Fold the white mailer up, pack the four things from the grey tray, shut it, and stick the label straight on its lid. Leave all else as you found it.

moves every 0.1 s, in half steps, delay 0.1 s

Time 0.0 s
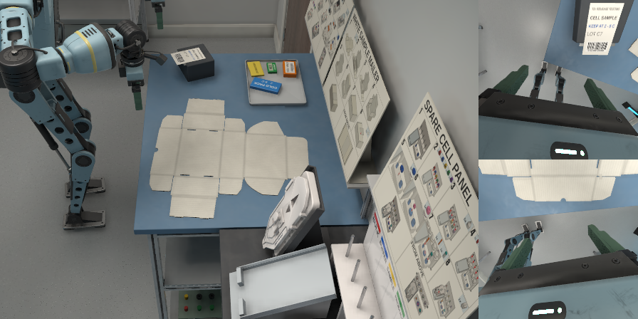C546 R434779583499600499517499402110e368725545 L438786705500600499517500401110e400749770

hold
B500499500
B500497499
B500494498
B501490497
B501487496
B501484495
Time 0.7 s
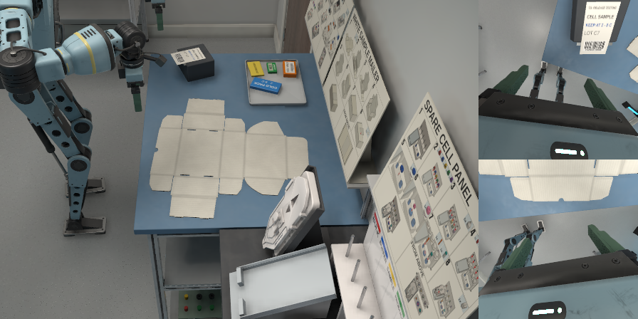C546 R434779580499600499517499401110e368725540 L439786701500600499517499401110e402749765

B501481494
B502478493
B502476493
B502474492
B502471491
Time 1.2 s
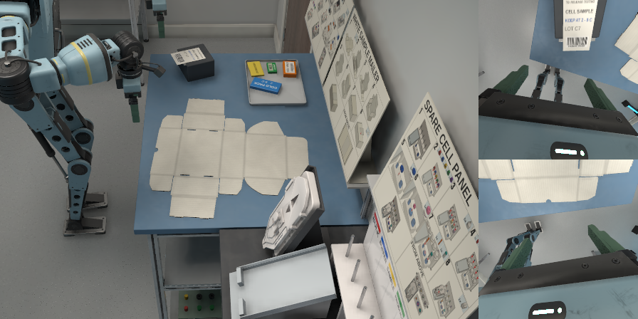C546 R435779566499600499514499401110e367725528 L442786687500600499514500401110e407749752

B502469490
B502467490
B502465489
B502464489
B502463489
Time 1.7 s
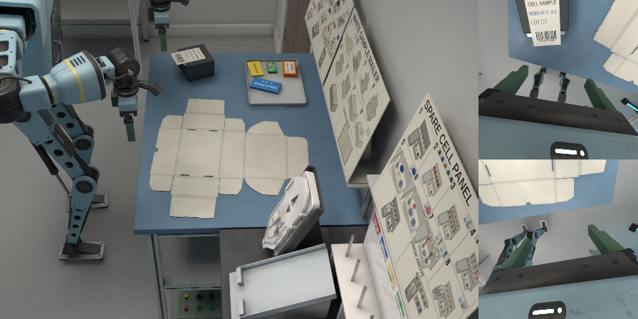C546 R434779545499600499510499401110e365725509 L446786665500600500510500401110e414749731

B503462488
B503461488
B502461488
B502461488
B502461488
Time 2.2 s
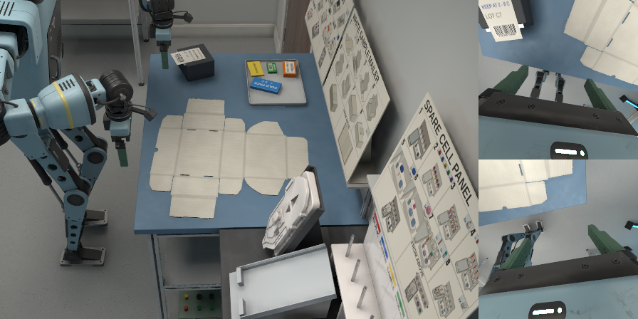C546 R432779520499600499506500400110e362725487 L450786640500600500506500400110e420749706

B503461488
B503462488
B502463488
B502464489
B502465490
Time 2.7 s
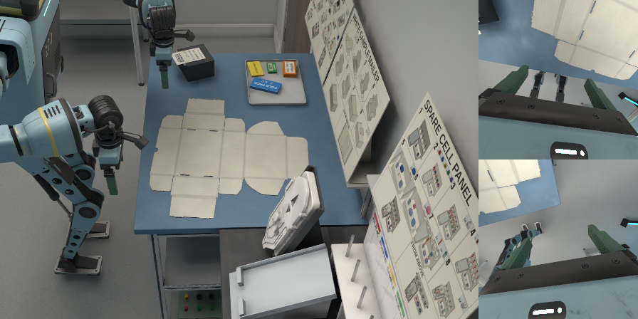C546 R429779495499600500501500400110e357725465 L453786614500600500501500400110e426749682

B502467490
B502469490
B502471491
B502473492
B502476493
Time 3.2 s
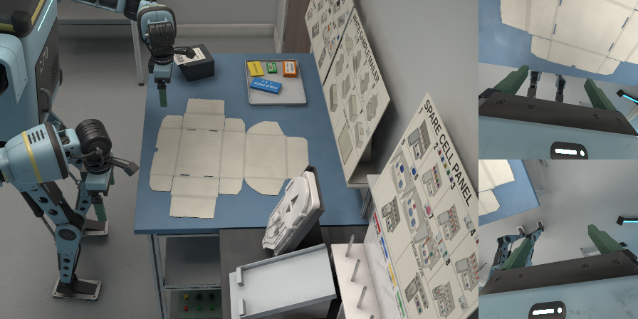C546 R426779475499600500498500400110e353725448 L454786593500600500498500400110e430749663

B502479493
B501482494
B501484495
B501487496
B501490497
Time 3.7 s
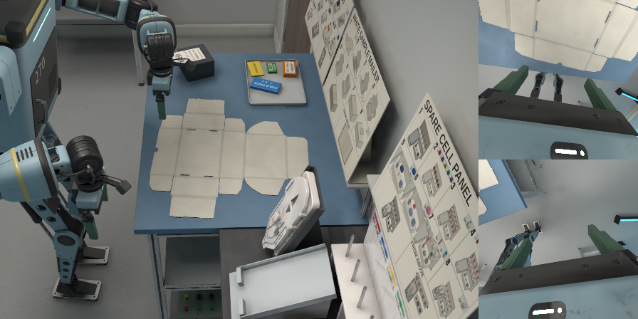C546 R424779463499600500495500400110e351725439 L454786580500600500495500400110e432749651

B500494498
B500497499
hold
hold
hold
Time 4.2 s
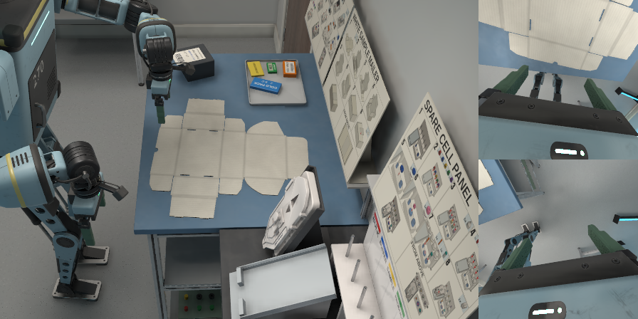C546 R423779460499600500495499400110e350725437 L454786577500600500495500400110e432749649

hold
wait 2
L498500499499500502500
L496500495496500502500
L492500490492498504500e501498506
L489500488491496506500e502494508
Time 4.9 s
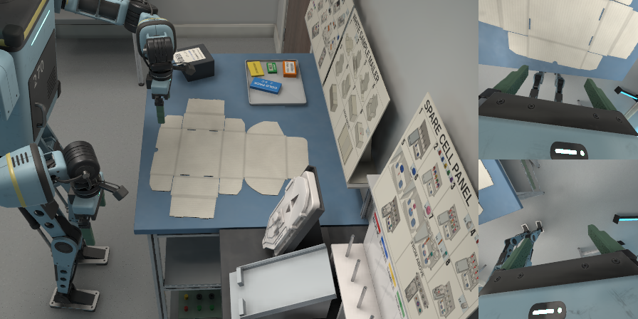C546 R423779460499600499495499400110e350725437 L454786577498600498495497400110e432749650

L486500486489496509500e502494508
L482500483487496513500e501496510
L479498481484494513500e501496513
L475494476482492517500e500494514
L473490472481490518500e500492514
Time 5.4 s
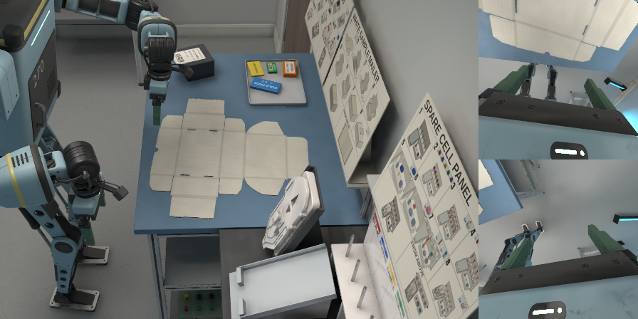C546 R423779460499600500495500400110e350725437 L449786572489598485501485401110e432748653

L471486471477490521500e501492517
L467482471476488525500e501494520
L466476468474484528500e501492520
L467470466474480531500e500490522
L467462466475478534500e499490523
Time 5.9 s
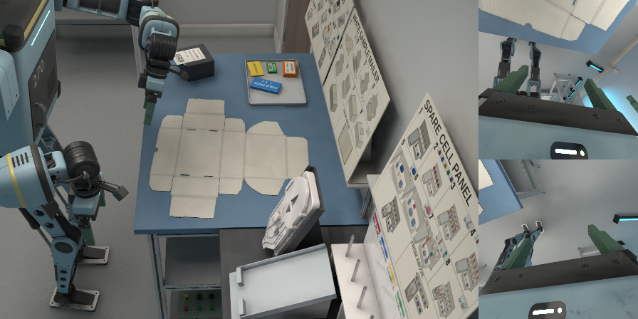C546 R423779460499600500495500400110e350725437 L440781563471588461519466408110e432745658

L470454466473476537500e499490523
L476448467472472542500e499490526
L483440467473468544500e498490528
L491434470473466547500e498490528
L502428472476464551500e496486528
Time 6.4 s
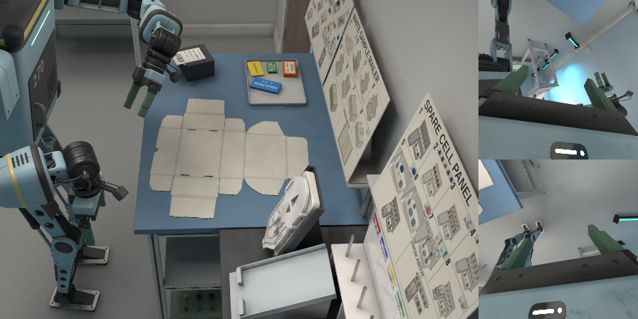C546 R423779460499600500495500400110e350725437 L434767554457560433556459428110e432742665

L514426476477460557500e496488528
L528422480477458559500e494488530
L539426485479454563500e494490530
L554428491483452568500e493486529
Re500498500 L567434497484450574500e494486527
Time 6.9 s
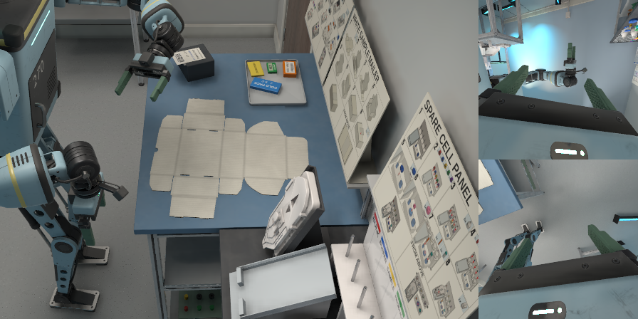C546 R423779460499600500495500400110e350724437 L441746549468522408593490465110e430738672

L580440503484448581500e495486526
L589456511487448588500e493486524
L595466520488448590500e493484524
L598480529488448593500
L600504541487448595500
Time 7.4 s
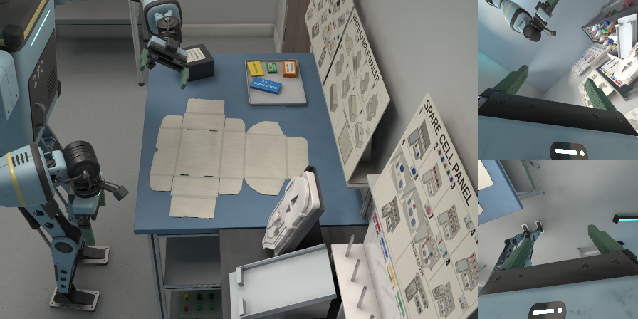C546 R423779460499600500495500400110e350725437 L465734552510499400577563507110e429733679

L596516550487446595500
L590534560487444595500
L580546568486442594500
L567556573484442595500
L552560578483442594500
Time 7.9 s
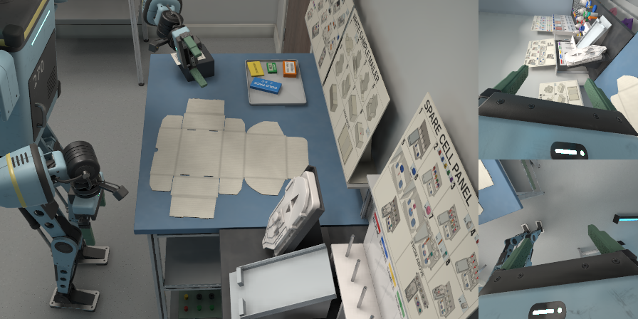C546 R423779460499600500495500400110e350725437 L488742568554516417491599514110e427728685

L534560578482440589500
L518560577481438586500e493486514
L502556573483438580500e495476511
L490550573484440574500e493476510
L479546568486440568500e493478510
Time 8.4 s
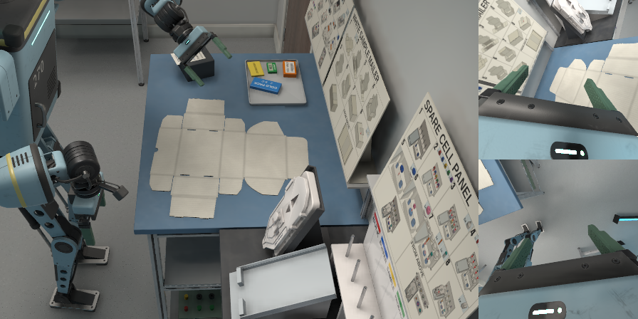C546 R423779460499600500495500400110e350725437 L494758589565554447426560470110e424723689

L469540564489442563500e494478508
L461540563493444560500e496482507
L454532558495446554500e496482507
L449526555498448549500e496482507
L447522551501450546500e497486505
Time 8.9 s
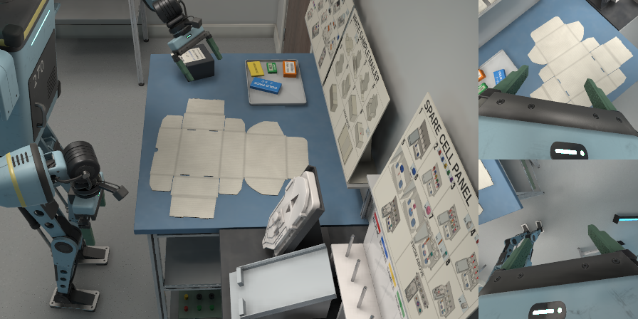C546 R423779460499600500495500400110e350725437 L483768606548583472434514427110e423718691

L447514547503454543500e495486504
L445510543505458539500e495486504
L448506538507462533500e495486504
Re500506500 L452506535507464529500
L456500530508468527500
